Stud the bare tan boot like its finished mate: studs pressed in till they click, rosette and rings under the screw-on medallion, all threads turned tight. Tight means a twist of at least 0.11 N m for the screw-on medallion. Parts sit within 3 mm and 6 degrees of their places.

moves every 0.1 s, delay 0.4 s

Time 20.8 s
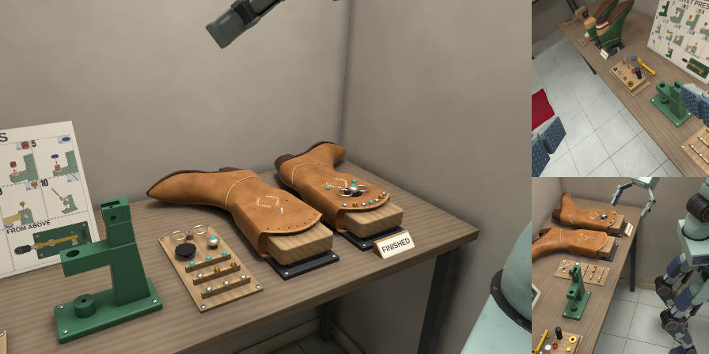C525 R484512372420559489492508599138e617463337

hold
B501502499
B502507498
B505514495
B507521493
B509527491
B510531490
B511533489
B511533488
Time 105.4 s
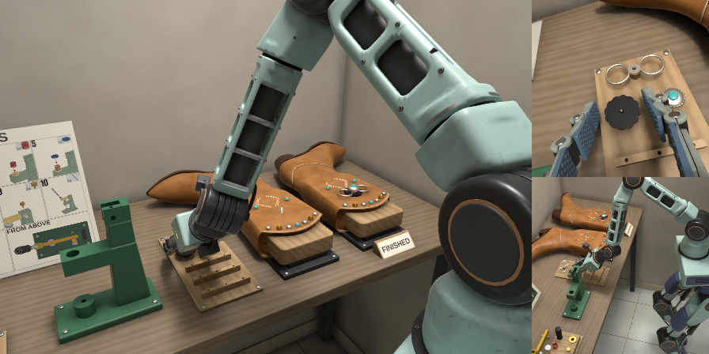C525 R456625437464567565587500549058e520499396

hold
hold
R500499500
R500491499500500500490
R500480499
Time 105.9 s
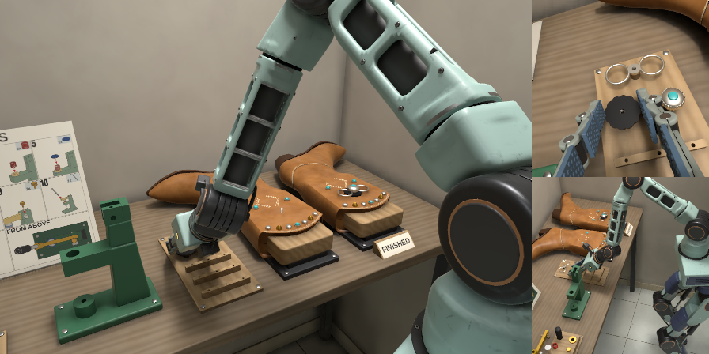C525 R456625437464567565587500549045e520499396

R501467500
R504459502
R516460506
R530467510
R543481515
R550494517
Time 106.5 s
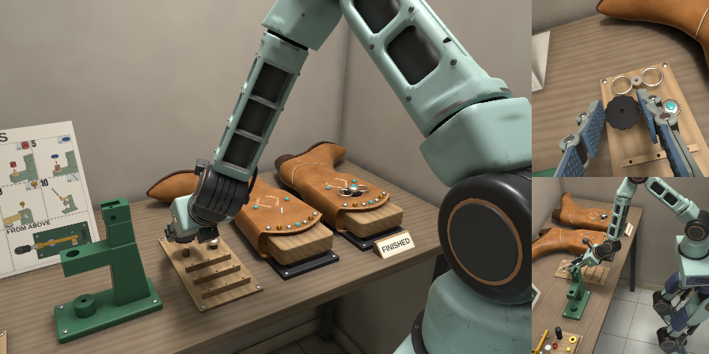C525 R456614437464567565587500549044e522492392

R552501518
R553501518
R554500518
R550500517
R543501514
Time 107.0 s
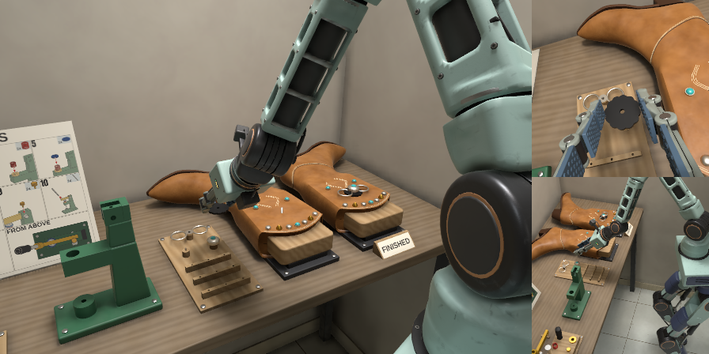C525 R476603443463567565587500549044e539478385

R535503511e535505503
R523507508e527509507
R513509505
R505507502
hold
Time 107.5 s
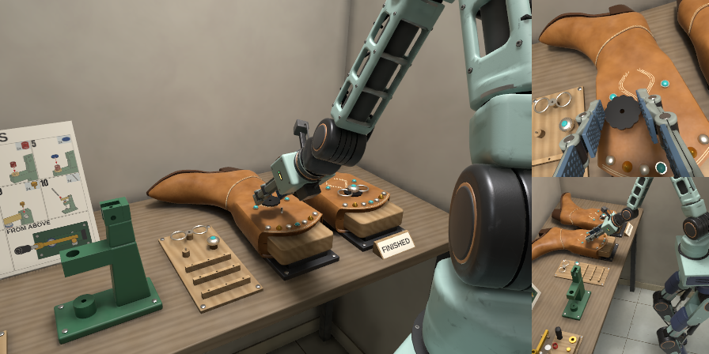C525 R503603452463567565587500549044e560477385

hold
hold
R499502501
R498505501
R499506501
R500506501
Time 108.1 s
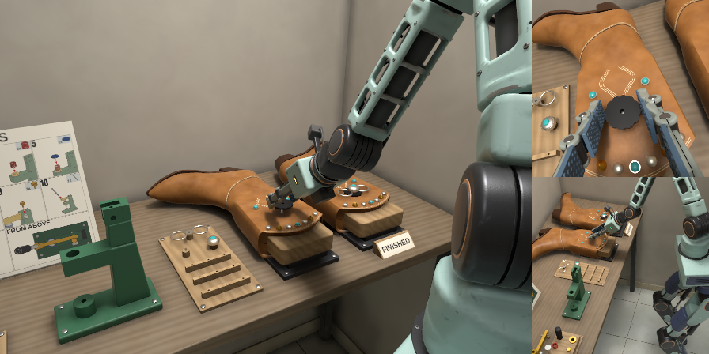C525 R508606453463567565587500549044e568480388

R500508500
R500510500
R500507500
hold
R500502499
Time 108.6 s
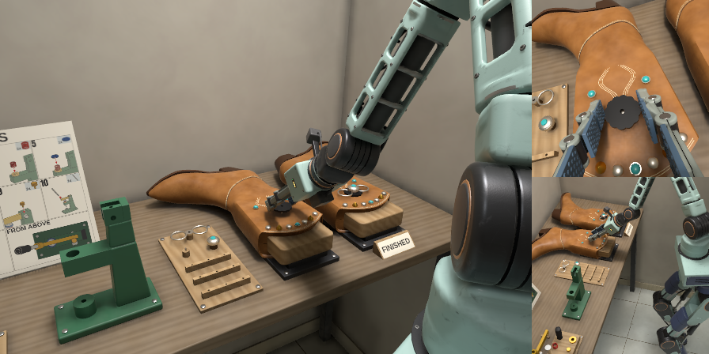C525 R508608454463567565587500549044e568482390

hold
R500502499499500499513
hold
hold
hold
R500499499
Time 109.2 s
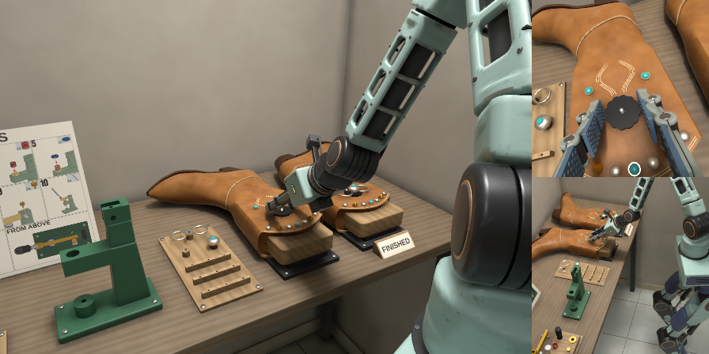C525 R508610454463566565587500549044e568485392

R499489499500500500500
R494479499501500501540
R480478498501500501540
R465484498501500501540
R456492498501500500533
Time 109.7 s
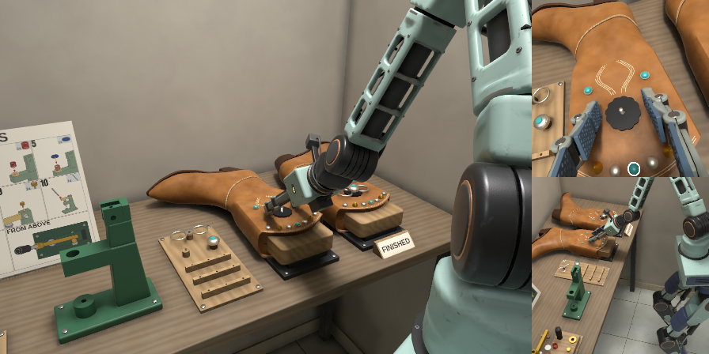C525 R508610454464567565587500549057e567484392

R455498497501500500500
R454500496501500501500
R454501496501500501500
R453500496
R455501496501499501500
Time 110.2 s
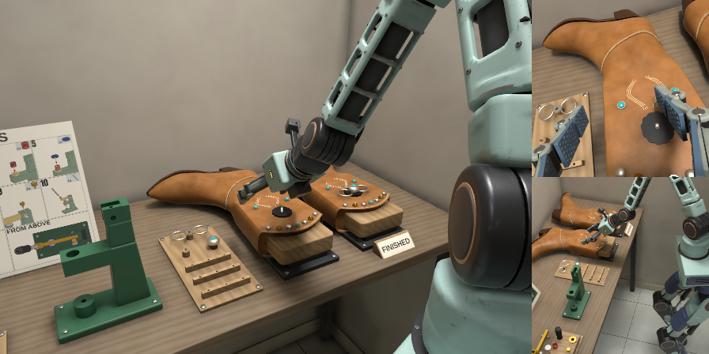C525 R495602453463566566587500549095e558479388

R455505497502499501500
R460514499
R471527501501500501500
R484537503501500501500
R494535503e488531519
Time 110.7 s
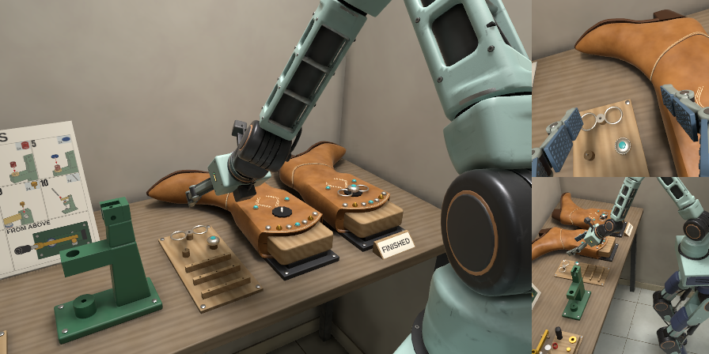C525 R469602451462564567587500549102e540483390

R498526502501500501500e492523513
R500512501
R501505500
hold
hold
